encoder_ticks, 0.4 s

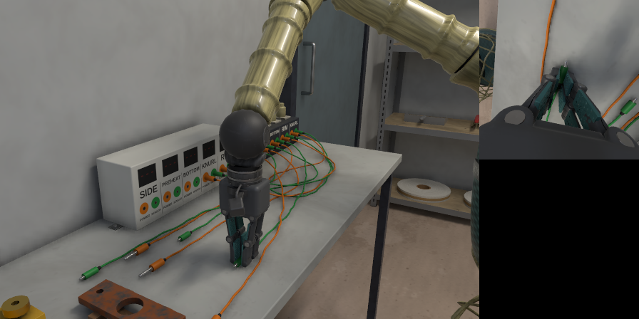R joints 121 5 52 108 -65 -51 5, 607 136 18, 0 1 -100, 98 -21 0, 11. Torso joints 540. Camera 423 799 433, 26 -91 -32, -96 -28 -1
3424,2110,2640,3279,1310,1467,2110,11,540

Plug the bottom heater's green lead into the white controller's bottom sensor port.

3451,2127,2660,3283,1339,1440,2102,6,539
